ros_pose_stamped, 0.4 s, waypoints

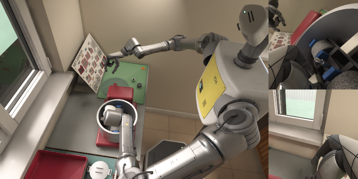R 632 -297 273, 15 50 -85, 98 0 18, 16, tips 15 28 135, 17 73 135, 7 47 80, -11 43 71. L 576 11 170, 24 1 -97, -8 100 -1, 8, tips 16 -33 133, 17 -67 135, 7 -48 68, -11 -47 60. Base. Camera 434 550 1101, 2 -65 -76, -99 -12 8
right_pose: {position: {x: 0.6322, y: -0.2971, z: 0.2733}, orientation: {x: -0.662, y: -0.697, z: -0.245, w: 0.123}}
right_gripper: {position: 0.0161}
right_thumb: {thumb_x: 0.0148, thumb_y: 0.0280, thumb_z: 0.1346}
right_index: {index_x: 0.0167, index_y: 0.0735, index_z: 0.1354}
right_middle: {middle_x: 0.0069, middle_y: 0.0471, middle_z: 0.0800}
right_ring: {ring_x: -0.0112, ring_y: 0.0433, ring_z: 0.0709}
left_pose: {position: {x: 0.5757, y: 0.0107, z: 0.1695}, orientation: {x: -0.040, y: 0.992, z: 0.000, w: 0.124}}
left_gripper: {position: 0.0081}
left_thumb: {thumb_x: 0.0158, thumb_y: -0.0334, thumb_z: 0.1335}
left_index: {index_x: 0.0166, index_y: -0.0670, index_z: 0.1352}
left_middle: {middle_x: 0.0071, middle_y: -0.0483, middle_z: 0.0680}
left_ring: {ring_x: -0.0109, ring_y: -0.0469, ring_z: 0.0603}
base: {forward: 0.0000, left: 0.0000, turn_left: 0.000}

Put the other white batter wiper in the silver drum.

right_pose: {position: {x: 0.6316, y: -0.2992, z: 0.2717}, orientation: {x: -0.663, y: -0.699, z: -0.240, w: 0.120}}
right_gripper: {position: 0.0181}
right_thumb: {thumb_x: 0.0148, thumb_y: 0.0260, thumb_z: 0.1346}
right_index: {index_x: 0.0167, index_y: 0.0755, index_z: 0.1354}
right_middle: {middle_x: 0.0066, middle_y: 0.0476, middle_z: 0.0796}
left_pose: {position: {x: 0.5755, y: 0.0100, z: 0.1689}, orientation: {x: -0.040, y: 0.992, z: 0.001, w: 0.123}}
left_gripper: {position: 0.0000}
left_thumb: {thumb_x: 0.0178, thumb_y: -0.0512, thumb_z: 0.1276}
left_index: {index_x: 0.0196, index_y: -0.0488, index_z: 0.1292}
left_middle: {middle_x: 0.0070, middle_y: -0.0484, middle_z: 0.0680}
left_ring: {ring_x: -0.0116, ring_y: -0.0463, ring_z: 0.0602}
base: {forward: 0.0001, left: 0.0001, turn_left: 0.000}
